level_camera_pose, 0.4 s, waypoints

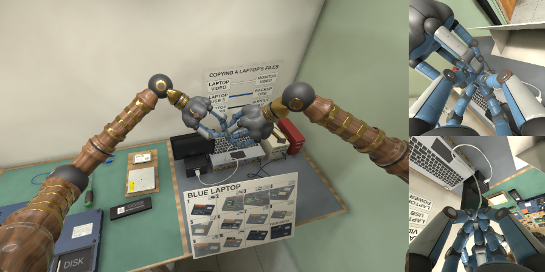R 107 538 496, -52 82 24, -82 -41 -40, 10, tips 0 -15 178, 15 0 179, 2 14 179, -21 -1 179. L 73 524 508, 78 60 -17, -30 12 -95, 6, tips 0 12 174, 18 1 177, -1 -14 175, -16 2 176. Base. Camera 863, 0 73 68, 100 0 0
R527635374448582524418459460010t500500500i500500500m500500500r500500500 L518631377578560483470512405006t500500500i500500500m500500500r500500500 B500500500

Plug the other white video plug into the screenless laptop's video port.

R528636374448582524418459460038t500489501i513500501m498517500r493501500 L518631377578560483471511405000t500496498i482497489m501515491r517498489
